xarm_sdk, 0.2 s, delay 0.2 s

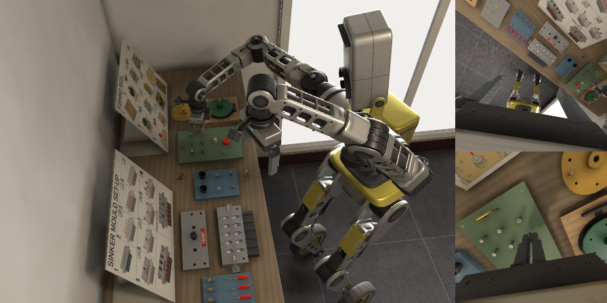R 366 -494 866, 0 0 -100, -64 -77 0, 6. L 447 40 1303, 0 0 -100, 0 -100 0, 110. Base. Camera 861 649 2166, -31 -58 -76, -86 50 -3
right.set_servo_cartesian([366.5, -494.2, 866.2, 179.8, 0.1, -39.6])
right.set_gripper_position(50)
left.set_servo_cartesian([446.5, 40.5, 1302.8, 179.9, -0.1, 0.0])
left.set_gripper_position(850)
base.move(0.0, 0.0, 0.0)

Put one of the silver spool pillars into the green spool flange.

right.set_servo_cartesian([319.6, -541.2, 895.1, 179.8, 0.0, -45.2])
right.set_gripper_position(0)
left.set_servo_cartesian([446.4, 40.5, 1302.9, 179.9, -0.1, 0.0])
